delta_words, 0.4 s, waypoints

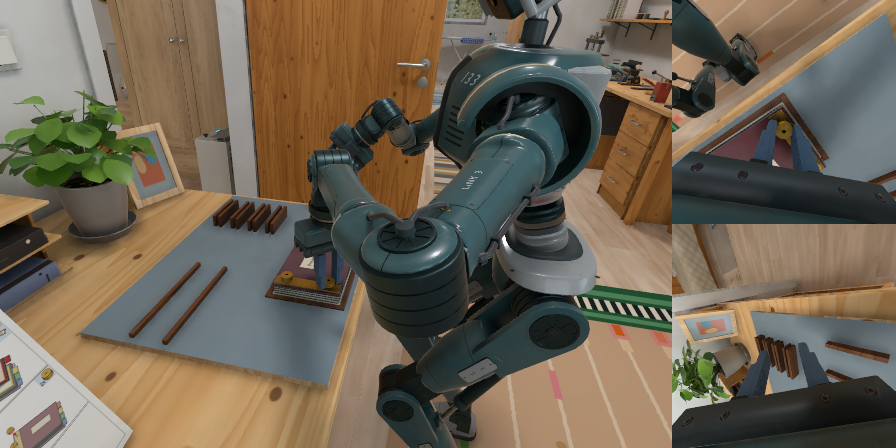R -19 357 936, -70 71 9, 70 70 -8, 40. L -2 423 562, 0 100 0, -87 0 -49, 21. Base. Camera 1255, 1 48 88, 100 -3 0

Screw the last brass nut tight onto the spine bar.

R right 0 L right 0 cw 7 open 15 B500500500
